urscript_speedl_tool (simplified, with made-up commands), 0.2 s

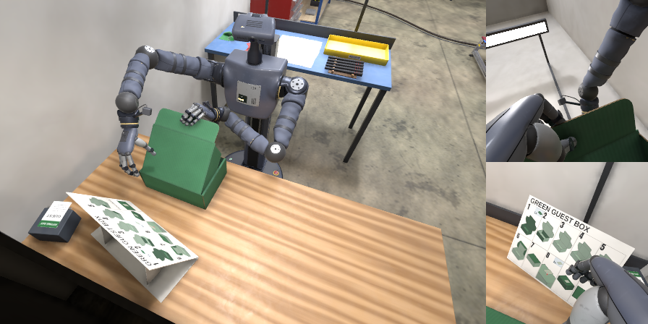R -352 698 578, 35 93 -10, -40 5 -92, 90, tips 15 -6 124, 21 100 126, 4 99 125, -13 100 121, -27 97 106. L -233 663 783, -72 17 -67, 8 98 16, 0, tips 14 -37 123, 18 -51 125, 4 -49 123, -13 -47 121, -29 -48 109. Base. Camera 962, 2 76 65, 100 -2 0

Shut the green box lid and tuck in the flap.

right: speedl(in_tool([-0.023, 0.015, 0.104, 0.01, -0.04, -0.03]), a=5)
right: rq_move(14)
right: set_thumb([0.000, 0.000, 0.000])
right: set_index([0.000, 0.000, 0.000])
right: set_middle([0.000, 0.000, 0.000])
right: set_ring([0.000, 0.000, 0.000])
right: set_little([0.000, 0.000, 0.000])
left: speedl(in_tool([0.000, 0.000, 0.000, 0.00, 0.00, 0.00]), a=5)
left: rq_move(255)
left: set_thumb([0.000, 0.000, 0.000])
left: set_index([0.000, 0.000, 0.000])
left: set_middle([0.000, 0.000, 0.000])
left: set_ring([0.000, 0.000, 0.000])
left: set_little([0.000, 0.000, 0.000])
set_base([0.000, 0.000, 0.00])
